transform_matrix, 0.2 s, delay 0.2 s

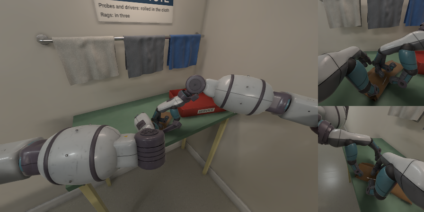R 668 -177 29, -25 16 -95, 54 84 0, 7, tips 24 39 133, 27 77 135, 9 54 93. L 677 -118 40, 47 -39 -80, -86 -43 -29, 85, tips 21 -5 153, 30 -110 154, 6 -111 154. Base. Head -17 33. Camera 266 -26 437, 80 -25 -54, -29 -96 0
right matrix: -0.802 0.542 -0.252 0.668 0.518 0.840 0.160 -0.177 0.298 -0.002 -0.955 0.029; gripper: 0.007; thumb: 0.024 0.039 0.133; index: 0.027 0.077 0.135; middle: 0.009 0.054 0.093
left matrix: 0.226 -0.855 0.466 0.677 -0.818 -0.426 -0.386 -0.118 0.529 -0.294 -0.796 0.040; gripper: 0.085; thumb: 0.021 -0.005 0.153; index: 0.030 -0.110 0.154; middle: 0.006 -0.111 0.154
base: 0.000 0.000 0.000
head: -0.297 0.576

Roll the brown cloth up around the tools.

right matrix: -0.811 0.526 -0.255 0.668 0.503 0.850 0.156 -0.175 0.299 -0.002 -0.954 0.027; thumb: 0.024 0.038 0.133; index: 0.026 0.077 0.135
left matrix: 0.226 -0.855 0.466 0.677 -0.818 -0.427 -0.386 -0.118 0.529 -0.294 -0.796 0.040; gripper: 0.086; thumb: 0.020 -0.004 0.153; index: 0.030 -0.111 0.154
